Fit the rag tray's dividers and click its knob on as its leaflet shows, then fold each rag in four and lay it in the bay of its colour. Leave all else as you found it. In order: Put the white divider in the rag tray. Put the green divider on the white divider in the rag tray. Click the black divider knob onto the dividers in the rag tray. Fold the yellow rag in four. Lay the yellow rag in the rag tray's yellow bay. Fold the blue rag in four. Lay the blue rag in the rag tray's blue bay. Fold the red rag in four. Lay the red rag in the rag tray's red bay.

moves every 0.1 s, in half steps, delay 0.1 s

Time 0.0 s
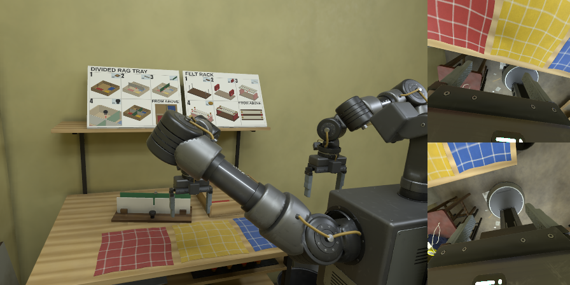C512 R591585464500600500595500530110e654505480 L484608466500600500595500530110e477529406

hold
R500498500 L500498500
R500492500e500492500 L500492500e500492500
R500486500e500484500 L500484500e500484500
R500478500e499478501 L501478499e500478500
R501472499e499472501 L501472499e500472500
R500464500e501464501 L500464500e500464500
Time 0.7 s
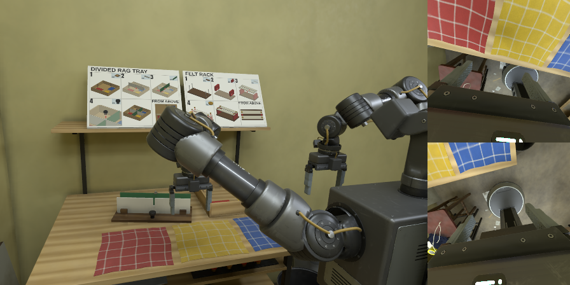C512 R591582464500600500595500530110e654502480 L484605466500600500595500530110e477527406

R500458500e501458499 L500458500e500458500
R501452501e503454497 L500450500e501454499
R503446500e504452496 L500444500e503452500
R501448499e503454497 L501448501e503454500
R500454500e499456499 L503456500e500458500
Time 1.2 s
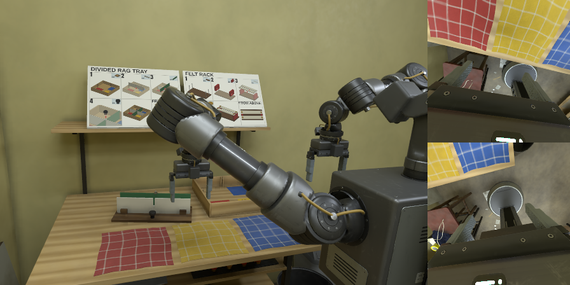C512 R591568464500600500595500530110e655489479 L483591466500600500595500530110e478513405

R500460500e499458501 L500460500e500458500
R500456500e500456500 L500456500e500456500
R500456500e500456500 L500456500e500456500
R501456499e500456500 L501456499e500456500
R501458499e499458501 L500458500e500458500
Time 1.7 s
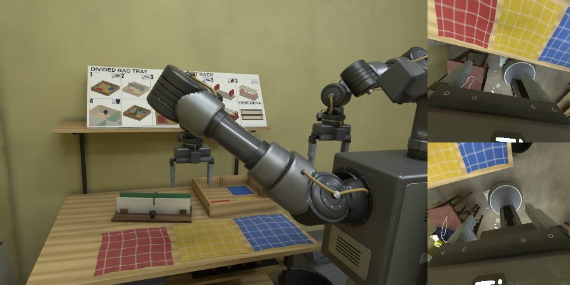C512 R591557464500600500595500530110e655477479 L484580466500600500595500530110e478501405

R500456500e500456500 L500456500e500456500
R500460500e500458500 L500458500e500458500
R500460500e500458500 L500458500e500458500
R501458499e500458500 L500458500e500460500
R500454500e500456500 L500456500e500458500
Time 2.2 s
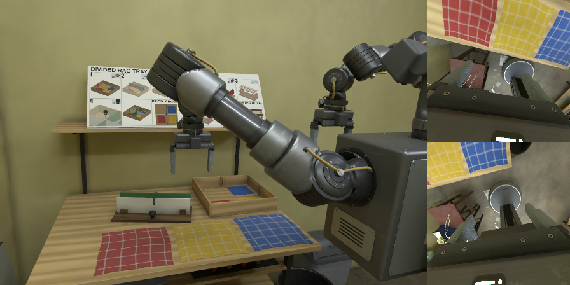C512 R591546464500600500595500530110e655466479 L483569466500600500595500530110e478490405

R500458500e500458500 L501460499e500458500
R500460500e499458501 L501460499e500458500
R501458501e500458500 L501456501e500456500
R501458501e500458500 L501456501e500458500
R500458500e500458500 L500458500e500458500
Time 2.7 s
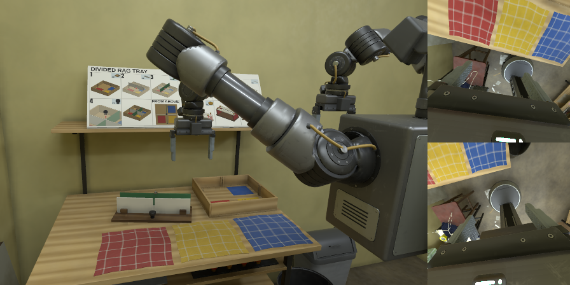C512 R591534464500600500595500530110e655455479 L484557466500600500595500530110e478479406

R501456499e500456500 L500456500e500458500
R501456499e500458500 L500458500e500458500
R500460500e500460500 L500460500e500460500
R500460500e500460500 L500458500e500458500
R500458500e500458500 L500456500e500458500
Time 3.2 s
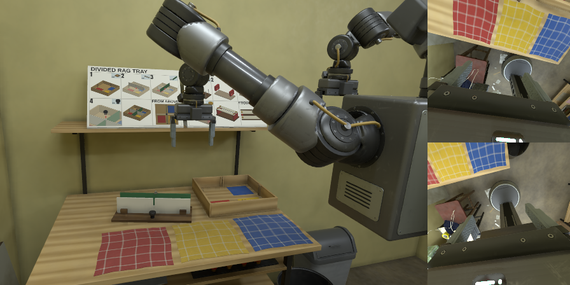C512 R591523464500600500595500530110e655444479 L483546466500600500595500530110e478468406

R500456500e500456500 L501456499e500458500
R501458499e500458500 L501458499e500458500
R501458499e500458500 L500460500e500458500
R500458500e500458500 L500458500e500458500
R501458501e500458500 L500458500e500458500
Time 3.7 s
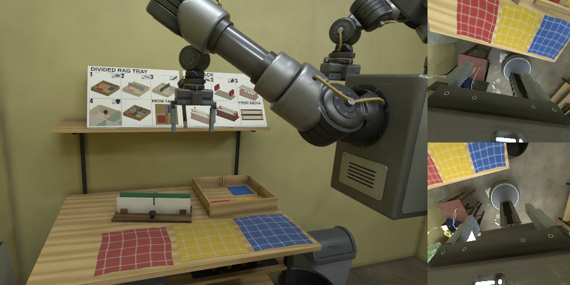C512 R591512464500600500595500530110e655432479 L483535466500600500595500530110e478457405

R501458501e500458500 L501458501e500458500
R500460500e499460501 L501460501e500460500
R500460500e499460501 L501458499e500460500
R501460499e500458500 L501458499e500458500
R501462499e500460503 L500462500e499460501
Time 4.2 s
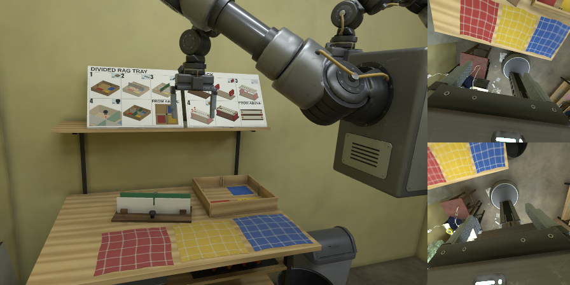C512 R591502464500600500595500530110e654424479 L484525466500600500595500530110e478448406

R500468500e497462506 L500468500e497462503
R500476500e497470506 L500476500e497472500
R500484500e499480501 L500484500e500480500
R500490500e500492500 L500492500e500492500
hold
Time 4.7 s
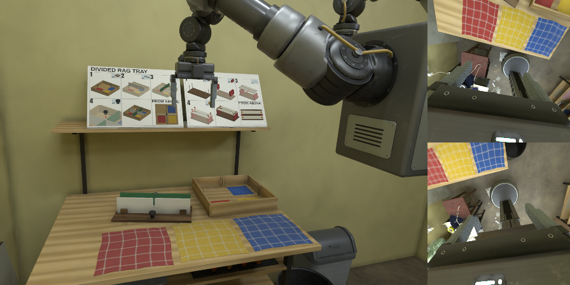C512 R591495464500600500595500530110e654415480 L483518466500600500595500530110e477439406

hold
hold
hold
R501500501 L501500504501502501500
L501506510503506503500
L501512518504510504500
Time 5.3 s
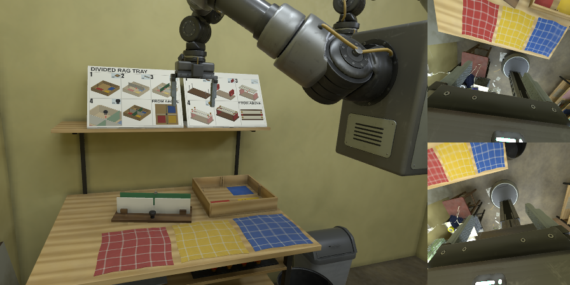C512 R591494464500600500595500530110e654415480 L483518467500600500595500530110e477439406

L503516528504514507500e497512520
L504520535506518508500e496518527
L509524542509522508500e496520527
L511530551511526508500e496522530
L514534557514528511500e494528534
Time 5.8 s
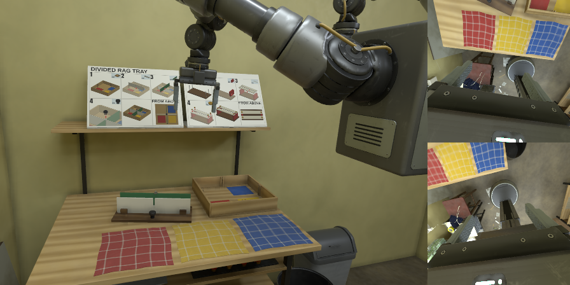C512 R591494464500600500595500530110e654415480 L484522475494600506599505516110e477442411

L519536564516532513500e493534538
L526540571518534513500e493542541
L534542576521536513500e494546542
L540544579523536514500e496550544
L547542581525536511500e496558544
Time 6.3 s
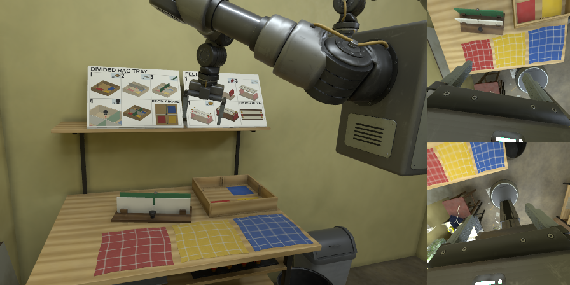C512 R591494464500600500595500530110e654415480 L491534494487596525597517485110e475454425

L555542581527534510500e494568542
L560540579531532511500e496574541
L564538578534530511500e497578537
L565532573534528511500e499584533
L565526568535522510500e500592528
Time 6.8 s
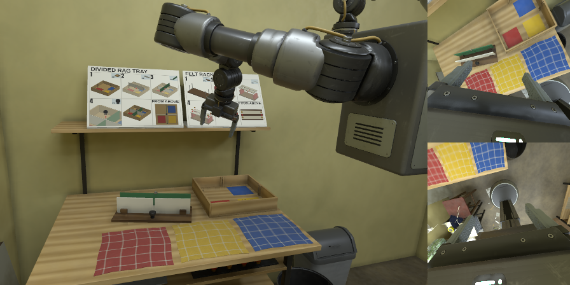C512 R591494464500600500595500530110e654415480 L504544513488586549588532466110e475469434

L561522558537516508500e500594520
L554518548537510508500e501600513
L544514541534504508500e506606508
L531510531531496508500e507606504
L520510520531488508500e511606497
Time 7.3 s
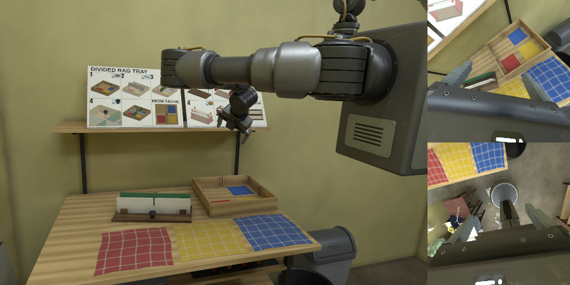C512 R592494464500600500595500530110e654415480 L520550528488564576580551469110e477499440

L507512510528482506500e514604486
L499516501523476500500e518604482
L490520496517468491500e521606482
L487528493514462483500e530600482
L487538490513458473500e535598476
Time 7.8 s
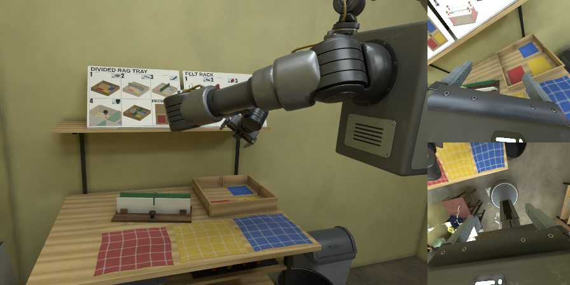C512 R592494464500600500595500530110e654415480 L520554530473549583583556494110e481521437

R500500500 L484548484510454467500e538594473
L482560479507452462500e544588470
L480566475504450459500e544580470
L477574466501448459500
L476578456499448462500
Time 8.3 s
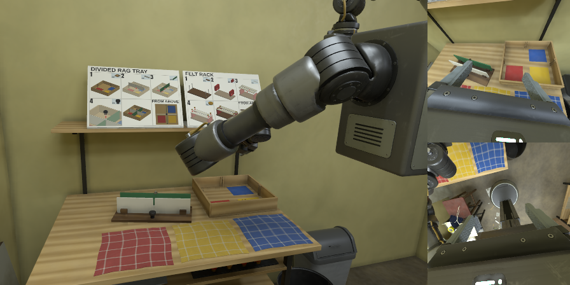C512 R591494464500600500595500530110e654415480 L515570525455557569589524538110e495551428

L476580451497450466500
L477580446497454469500
L479578442496456473500
L480572441491460477500
L484564442491464480500
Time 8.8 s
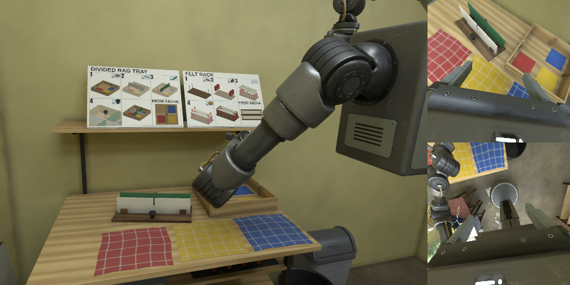C512 R591494464500600500595500530110e654415480 L509589513450572548571503570110e503562419

L489558446491468483500
L491550452493472487500
L494538460493478490500
L496528470496484493500
L497518480497490494500
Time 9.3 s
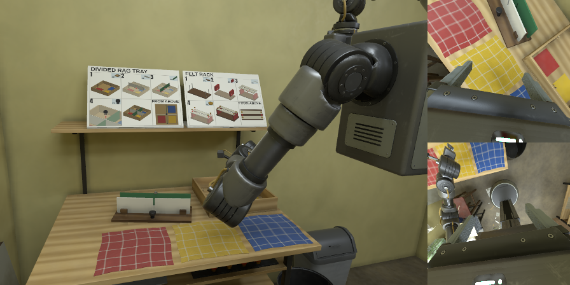C512 R591494464500600500595500530110e654415480 L506604499451583527548500588110e511571410

hold
L500502497
hold
hold
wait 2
R499500501499504501500
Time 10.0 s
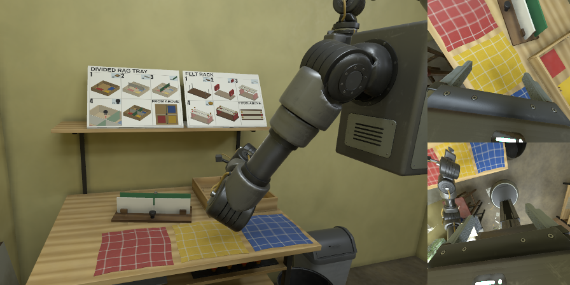C512 R591494464500600500595500530110e654415480 L506606497451584525545500589110e512571409

R497502506496512504500
R496504510492518506500
R494506514487526507500
R493508518486534509500
R492510523482542510500
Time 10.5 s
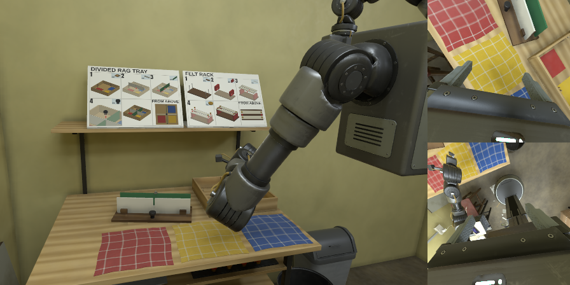C512 R590495466495600493599506514110e656418485 L506606497451584525545500589110e512571409

R490514527476548510500
R490518533472554509500
R490522538469564509500
R493526544465570504500
R496532550460574503500
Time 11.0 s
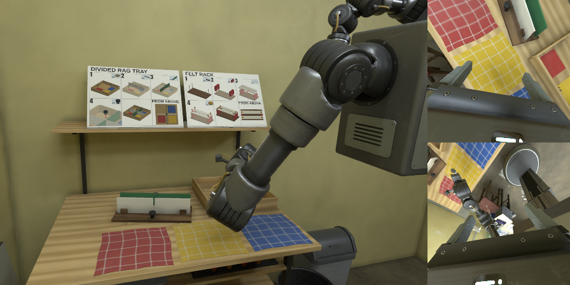C512 R587501476478594474589509456110e667436505 L506606497451584525545500589110e512571409

R497540554456580499500
R502548558452586494500
R506556562448588490500
R513568566442592487500e574610539
R521578566438594483500
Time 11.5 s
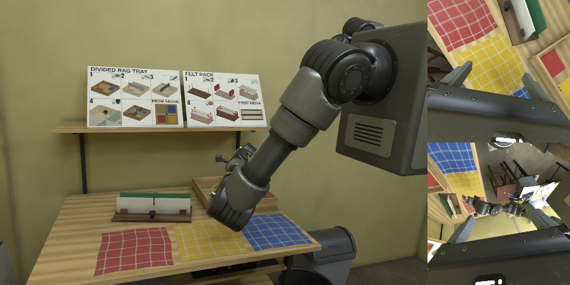C512 R588515492456580460531471409110e683463519 L506606497452584525545500589110e512571409

R531586565436594479500
R541596564433596473500
R548602559432594472500
R555608552433592470500
R564616547432590469500
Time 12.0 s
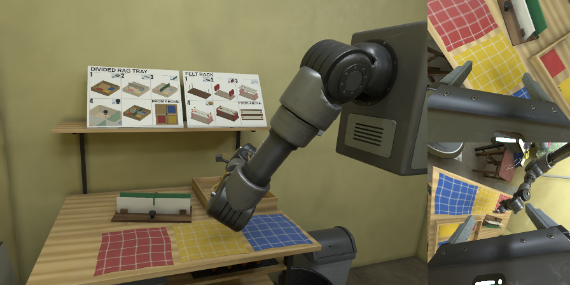C512 R597537507439569460457429444110e699487521 L506606497451584525545500589110e512571409

R572616538435586469500
R578616530436584468500
R583614521439580468500
R586610513442576470500
R588602503446570472500
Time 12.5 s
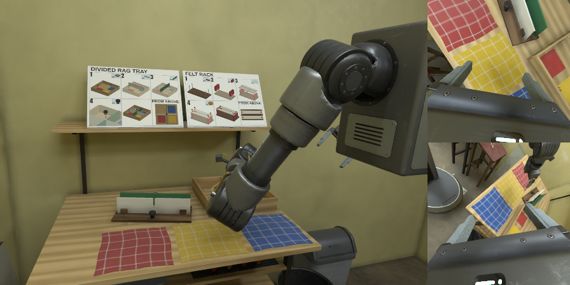C512 R620571516431567472428444542110e724512509 L506606497451584525545500589110e512571409

R588594497452566472500
R583584493456558473500
R578576490462552476500
R569564487467546479500 L500500500
R561552487473540482500
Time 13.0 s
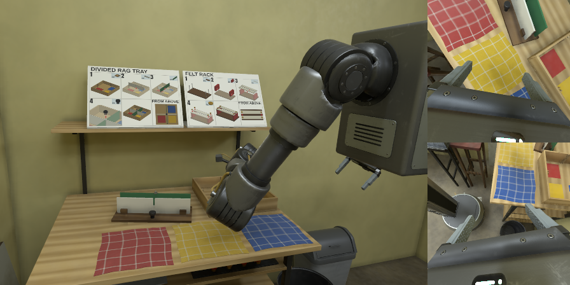C512 R640591514434573479453482586110e735519499 L506606497451584525545500589110e512571409

R549540487480530486500
R538532490484522490500
R525520494490514493500
R511510497496508496500
R503502500
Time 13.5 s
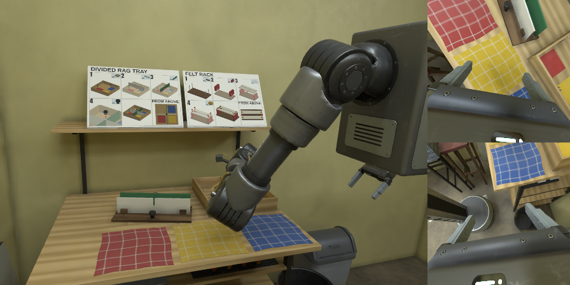C512 R650600511438576482472500596110e741521493 L506606497451584525545500589110e512571410

hold
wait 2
B500500503
B499500511
B498500525
L497500497 B498500539
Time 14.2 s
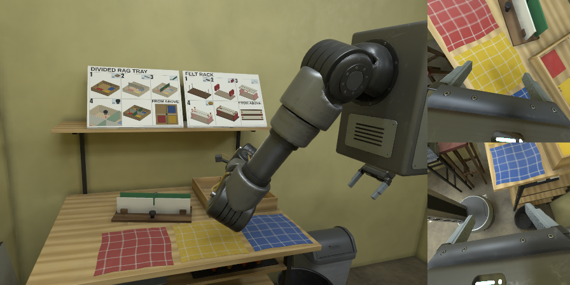C512 R648600512438576481471500596110e738521496 L504606494451584524543500590110e512571406

R496498499 B497500551
B497500560
R496500499 L499500499 B496500569
R499500499 B496500575
L500500497 B495500577
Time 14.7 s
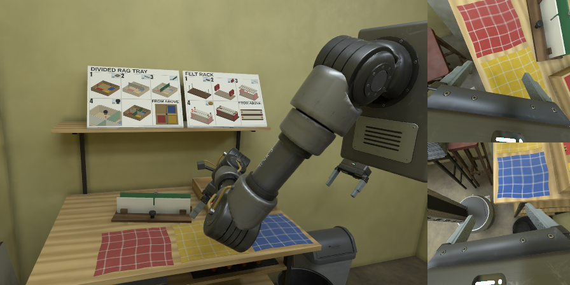C512 R622600513443576469451500587110e712521518 L485606465447584513524500597110e512571378

B495500577
B495500574
B496500569
B497500561
B497500551
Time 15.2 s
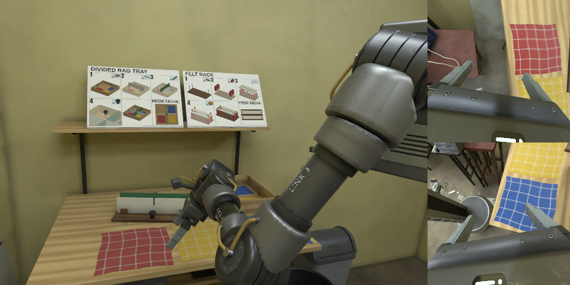C512 R594600507453576456431500573110e683521533 L472606427445584500499500600110e518571352

R501500501 B498500539
L501498501 B498500525
L501498504 B500500511
R504500501 B507500505
B520500507
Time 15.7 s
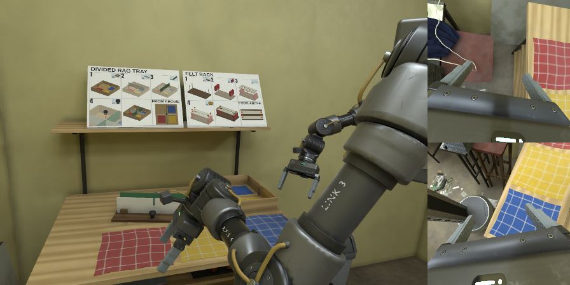C512 R580600501459576450423500563110e665521538 L470606407446584493487500599110e524571339

R497502506499500499500 B534500513
B546501519
B555501523
R492502500 B560501525
B559501524
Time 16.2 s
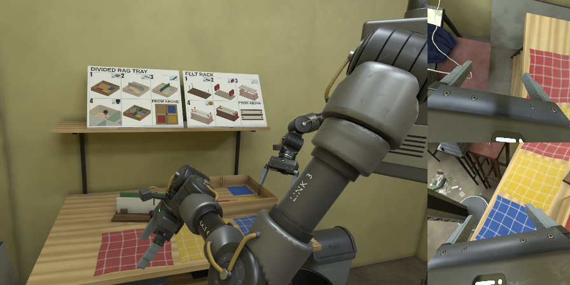C512 R555600512462576448419500559110e634521556 L450606410446584489480500598110e507571346

B554501523
B545501519
B533500514
B517500508
hold
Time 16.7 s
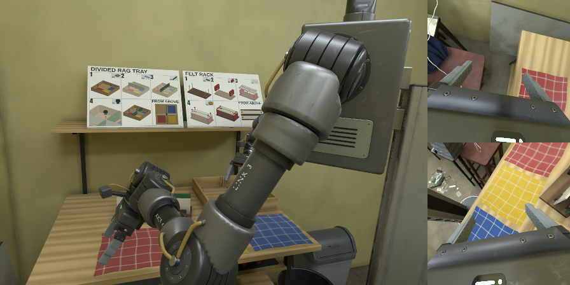C512 R528600520466576445415501553110e608521567 L431606412448584486474500596110e495571351

hold
R508496497
hold
L494504503
hold
